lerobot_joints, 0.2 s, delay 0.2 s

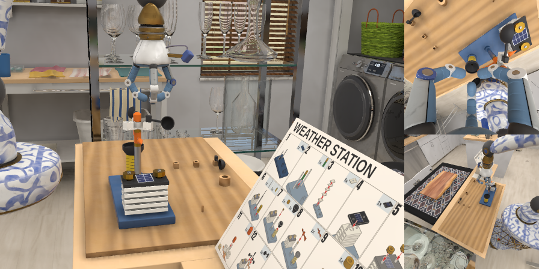R joints -1 9 -13 105 3 66 141, 451 -72 1118, 0 1 -100, -90 -44 0, 24, tips 0 -20 133, 17 10 133, -17 10 133. Torso joints 579. Base. Camera 281 -1132 1336, 26 93 -27, 96 -26 3
{"j1.pos": -1.1, "j2.pos": 8.9, "j3.pos": -13.0, "j4.pos": 105.1, "j5.pos": 2.6, "j6.pos": 66.3, "j7.pos": 141.0, "grip.pos": 17, "thumb_x.pos": 0.0, "thumb_y.pos": -20.1, "thumb_z.pos": 132.6, "index_x.pos": 17.2, "index_y.pos": 10.3, "index_z.pos": 132.8, "middle_x.pos": -17.1, "middle_y.pos": 9.7, "middle_z.pos": 132.6, "t1.pos": 579.4, "forward.pos": 0.0, "left.pos": 0.0, "turn_left.pos": 0.0}

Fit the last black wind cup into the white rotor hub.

{"j1.pos": 3.2, "j2.pos": 19.8, "j3.pos": -1.1, "j4.pos": 96.3, "j5.pos": 2.3, "j6.pos": 62.7, "j7.pos": 101.5, "grip.pos": 17, "thumb_x.pos": 0.0, "thumb_y.pos": -20.2, "thumb_z.pos": 132.7, "index_x.pos": 16.8, "index_y.pos": 10.1, "index_z.pos": 132.5, "middle_x.pos": -17.1, "middle_y.pos": 9.7, "middle_z.pos": 132.7, "t1.pos": 580.0, "forward.pos": 0.0, "left.pos": 0.1, "turn_left.pos": 0.0}
